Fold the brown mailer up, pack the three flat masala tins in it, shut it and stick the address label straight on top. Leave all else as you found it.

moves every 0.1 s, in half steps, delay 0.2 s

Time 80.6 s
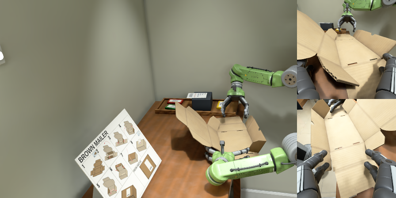C522 R593695653476570432406500533105t519439647i518560647m482561647r482439647e666647644 L567703578532521592595500467126t519592635i518408635m482409635r482592635e622670518

Rt500482493i500517492m500517492r500483492
Rt500481489i500517489m500518489r500482489
Rt500481486i500519488m500520488r500481488
Rt500485487i500518488m500518488r500482488
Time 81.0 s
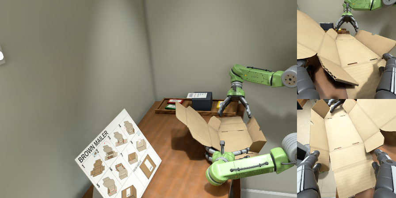C522 R593695653476570432406500533126t519422644i518580643m482579643r482421643e666647644 L567703578532521592595500467126t519592635i518408635m482409635r482592635e622670518

Rt500490491r500487491
Rm500505496
Rr500498499
hold
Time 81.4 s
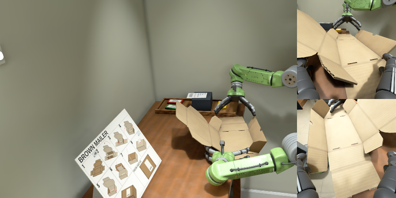C522 R593695653476570432406500533126t519400628i518601629m482601629r482399629e666647644 L567703578532521592595500467126t519592635i518408635m482409635r482592635e622670518

R501494498t500503502i500497502m500497502r500503502 Lt500501498i500499499m500498499r500502499
R501464494504496502500t500508507i500491505m500491505r500510505 L500498496t499507492i500492495m500492495r500508495
R497430487507490504500t500513511i500487509m500487509r500513508 L500498491t500509492i500490494m500489494r500510494
R495434479512482508500t500512509i500487508m500487508r500513508 L498496486
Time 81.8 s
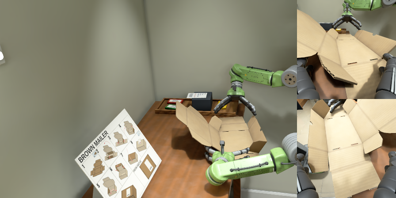C522 R593692652477570433405499532126t519403630i518598631m482598631r482402631e666645643 L567703578532521592595500467126t518594632i518406634m482406634r482594634e622670518

R492456471517474511500t500512509i500488508m500489508r500512509 L498496486m500496497
R492472467519472512500t500511507i500489507m500489507r500512508 L497496487
R491480469519472512500t500509506i500488507m500488507r500512507 L497496487r500502499
R493484470519472512500t500501500i500497501m500496502r500504502 L499496488
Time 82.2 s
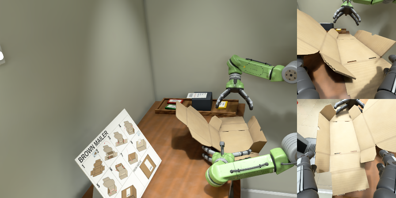C522 R592682648481575437402490517126t519416641i518585640m482585640r482415640e665640641 L567703575532521593595500467126t519600627i518398629m482398629r482601630e621669517

R491482469519472512500t500507503i500485506m500483506r500517506 L499496488
R491484469519472512500t500499500i500498502m500497502r500503502 L497496487
R491484469519472512500t500501501m500498502r500502502 L497496487
R491488469519472512500t500501501i500502500 L499498488
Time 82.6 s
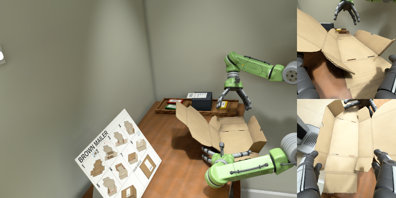C522 R589679641487584446402480491126t519424645i518572647m482571647r482429647e663639635 L566702573532521592595500467126t519601627i518398629m482399629r482603629e620668516

R492492471521472511500t500506502i500488504m500489504r500511504 L499498488
R492494471521472513500t500503502i500499501m500499500r500500499e493496479 L499498488
R492496471519472512500m500502499r500498499 L499496488
R492500471519472512500t500499500i500505498 L499496488
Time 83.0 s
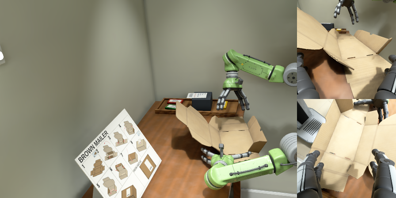C522 R587677634490590458409474467126t519427646i518569649m482568649r482432649e661639630 L565702570532520593595500467126t519601627i518398629m482399629r482603629e619667515

R492504471519472512500 L497496487
R489506472519472512500 L496496489
R491508473519472512500e497512479 L498496490
R491512473519472512500e500514478 L499496488
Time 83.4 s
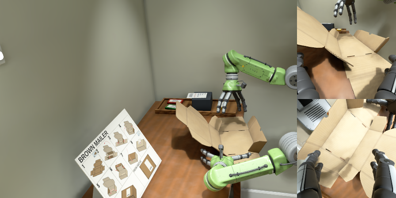C522 R584678629490595469421473444126t519426647i518574647m482574647r482426647e661642625 L564702567532521593595500467126t519601627i518398629m482399629r482603629e618666513

R490514475521472513500 L499496488
R490518475521472513500 L499496488
R490518475519472512500 L498496490
R490520475519472512500 L499498488
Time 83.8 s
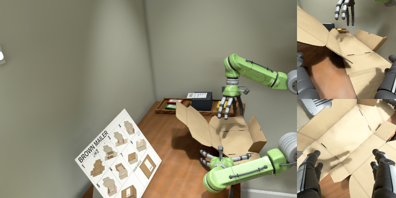C522 R582681624488597480436477427126t519426646i518574647m482574647r482426647e661645621 L563701565532521593595500467126t519601627i518398629m482399629r482603629e617666513

R490520475519472512500 L499496488
R492522476518472513500 L498496490
R491520478518474513500 L498496490
R496512487512484508500 L501496494
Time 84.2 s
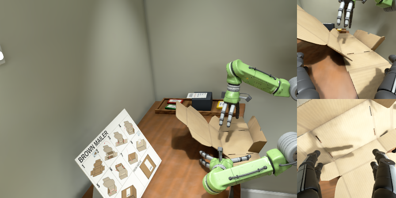C522 R579686618481598492458484411126t519426646i518574647m482574647r482426647e662654615 L562701562532521593595500467126t519601627i518398629m482399629r482603629e616664511

R500504496
hold
R502498501500500500500
hold
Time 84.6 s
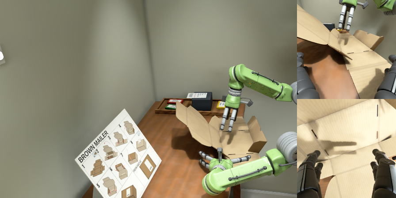C522 R578688616478597496465488407126t519426646i518574647m482574647r482426647e663657613 L562701561532521593595500467126t519601627i518398629m482399629r482603629e615664511

hold
hold
L504496500
hold
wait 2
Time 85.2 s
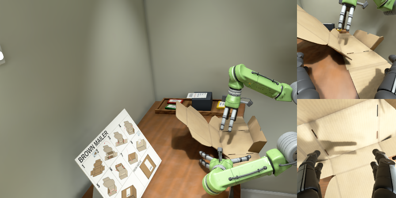C522 R578688616478598496465488407126t519426646i518574647m482574647r482426647e662657613 L562701561532521593595500467126t519601627i518398629m482399629r482603629e616664511

R498508490508488506500 L502498496
R493522479517476511500 L500496491
R492538476519472512500 L499496488
R491550478517474511500 L496496489
R496562487512484508500 L498496490
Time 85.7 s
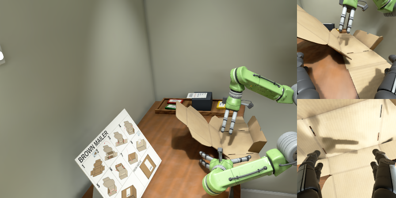C522 R577690614475597500474493404126t519426646i518574647m482574647r482426647e664660612 L562700560532521592595500467126t519601627i518398629m482399629r482603629e615664510

R499566497 L498496490
R502554501 L500496491
R502536501 L498494490499500497500
R495518497500506500500 L494488499496498487500
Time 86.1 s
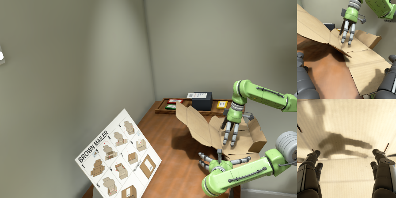C522 R575705611470595505486500401126t519426646i518574647m482574647r482426647e668669609 L561700558532521593595500467126t519601627i518398629m482399629r482603629e613662509

R485518495500512500500 L487482509493496474500
R483518494500512500500 L483484512492494471500
R487516496500510500500t500505502i500496502e495500497 L486486511493494474500e487490503
R491516496500510500500t500506503i500495502 L488486510494496477500
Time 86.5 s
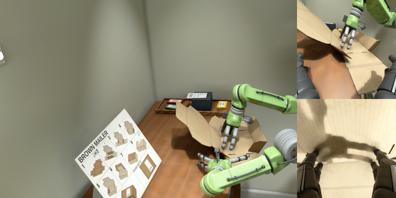C522 R573706610469595506481500402126t519422645i518577645m482574647r482426647e665668609 L559697558533519593594487470126t519601627i518398629m482399629r482603629e610658509

R493516496501510498500t500507503 L491484509495496479500
R493516496500510500500t500508503i500494503 L491486509495496479500
R493516496500510500500t500510504i500493503 L489488508496496478500
R494516495500512500500i500492504 L489486508494494477500
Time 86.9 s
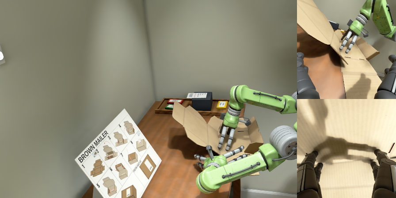C522 R570706609470595507475500403126t518421645i518578645m482574647r482426647e663667608 L556694560533518593591469474126t519601627i518398629m482399629r482603629e607655509

R492514494502512501500t501512505i500491504 L489486508493494479500
R492514494502510501500t501513505i500490504 L490486506494496481500
R493516496500510500500t501513504i500489504 L490486506496496482500
R495516497500510500500t501513504i500488504 L492488507496496480500
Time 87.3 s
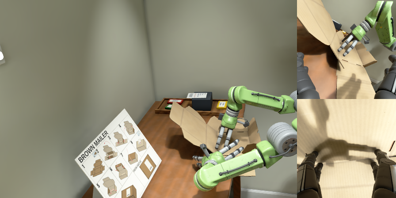C522 R568706608470595510469500405126t518422645i518578645m482574647r482426647e661666607 L554691561532517593586453479126t519601627i518398629m482399629r482603629e604651510

R496516496500510500500t501514504i500487504 L493488510496496480500
R492516494500512500500t502514505i500487505e499500497 L494488508495496484500e496498503
R489516495500514500500i500487505 L493490505496498487500
R493518496500510500500t502514505
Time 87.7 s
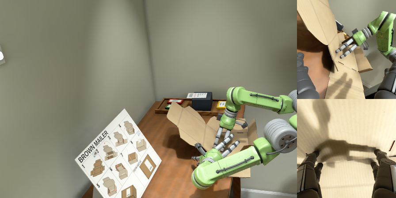C522 R566706608471595512463500407126t518424646i518576645m482574647r482426647e659664606 L552689563532515594578440483126t519601627i518398629m482399629r482603629e603649510

R499518497i500488504 L499498502
hold
Rt501513504
hold
